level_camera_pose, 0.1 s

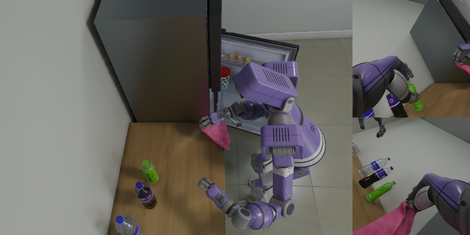R -18 1339 828, -83 55 -7, -45 -75 -49, 0, tips 15 39 125, 21 51 126, 9 53 127, -13 47 122. L -10 1299 479, -45 66 61, 54 74 -40, 45, tips 15 -17 124, 21 -77 125, 4 -77 125, -12 -78 122. Camera 2410, -10 83 56, 99 12 0
R495835457417555493455425451000t500500500i500500500m500500500r500500500 L498825370455566561554574460045t500500500i500500500m500500500r500500500

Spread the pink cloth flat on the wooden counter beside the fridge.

R490827455416554509450431447000t507545474i497473485m496485491 L500830370460567562555572458045
